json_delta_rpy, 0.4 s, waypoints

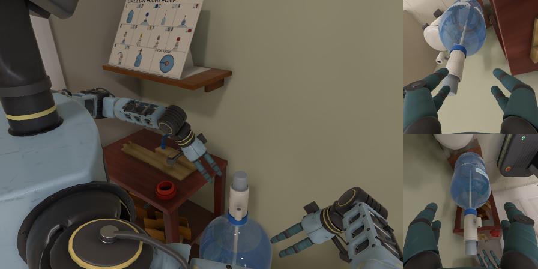R 545 -129 895, -2 54 -84, -100 -3 0, 112, tips 19 -66 131, 19 66 131, -19 66 131, -19 -66 131. L 466 179 960, 48 -13 -87, 19 98 -5, 77, tips 18 46 131, 19 -47 131, -19 -47 131, -19 46 131. Base. Camera 79 -408 1453, 47 75 -46, 85 -53 -1

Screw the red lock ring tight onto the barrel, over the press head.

{"right": {"position": {"x": 0.2, "y": -0.1, "z": -0.1}}, "left": {"position": {"x": -84.4, "y": 90.5, "z": -58.2}, "rotation": {"roll": 5.4, "pitch": 22.4, "yaw": 31.4}, "thumb": {"thumb_x": 0.0, "thumb_y": 0.2, "thumb_z": 0.0}, "index": {"index_x": 0.0, "index_y": -0.4, "index_z": 0.0}, "middle": {"middle_x": 0.0, "middle_y": -0.3, "middle_z": -0.1}, "ring": {"ring_x": 0.0, "ring_y": 0.4, "ring_z": 0.0}}}
